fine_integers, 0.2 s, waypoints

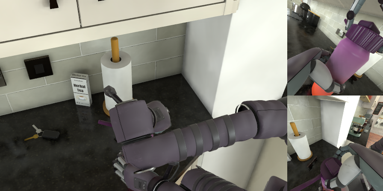R 534 89 271, 44 -14 -89, -31 -95 0, 67, tips 15 0 140, 23 83 141, 6 83 141, -9 37 58, -23 36 52. L 540 82 128, 48 -77 -42, -85 -53 -1, 68, tips 15 -2 140, 22 -84 141, 5 -87 141, -12 -89 136, -27 -82 120. Camera 193 578 934, 41 -61 -68, -83 -56 0
53425,8914,27072,29466,-4684,7223,6713,1475,49,14022,2345,8272,14090,570,8251,14052,-917,3659,5783,-2310,3596,5195,53990,8203,12800,19933,-11116,12827,6820,1547,-237,13978,2186,-8445,14072,459,-8670,14066,-1229,-8929,13596,-2708,-8178,12041

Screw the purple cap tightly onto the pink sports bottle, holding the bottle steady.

53674,8863,26784,29378,-4648,7214,5321,1475,949,14022,2345,7772,14090,570,7751,14052,-915,3572,5814,-2313,3506,5192,53936,8198,12780,19945,-11127,12842,5380,1387,-4434,13279,2079,-5759,13555,412,-7038,13729,-1187,-8134,13511,-2789,-7879,12050
